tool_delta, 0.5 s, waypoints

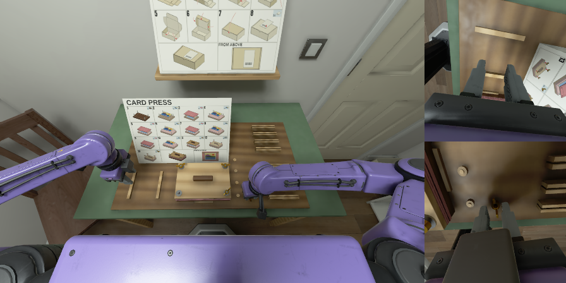R 154 658 165, 0 100 0, 99 0 14, 24. L -308 572 214, 0 100 0, 0 0 100, 34. Base. Head 0 57. Camera 703, 0 84 54, 100 0 0

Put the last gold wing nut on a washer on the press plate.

R500500514500500500483 L500500500 B500500500
